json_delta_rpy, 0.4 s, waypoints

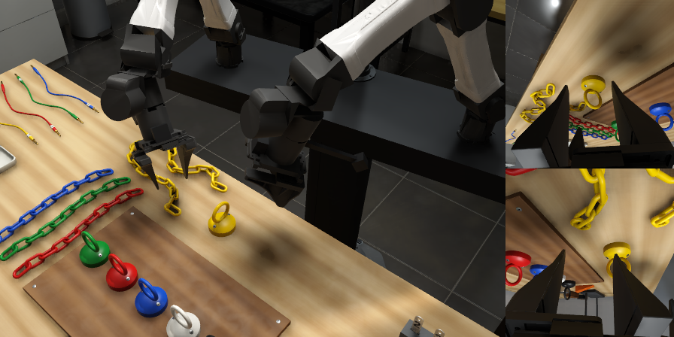R 468 -178 852, 27 47 -84, -83 56 4, 56. L 419 40 881, 14 -36 -92, 86 50 -7, 50. Camera 991 332 1543, -62 -38 -69, -51 86 -2

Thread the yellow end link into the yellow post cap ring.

{"right": {"position": {"x": 10.1, "y": 0.4, "z": -10.8}, "rotation": {"roll": 0.6, "pitch": -1.7, "yaw": 4.0}}, "left": {"position": {"x": 28.5, "y": 0.0, "z": -18.7}, "rotation": {"roll": -2.2, "pitch": -3.1, "yaw": -9.0}}}
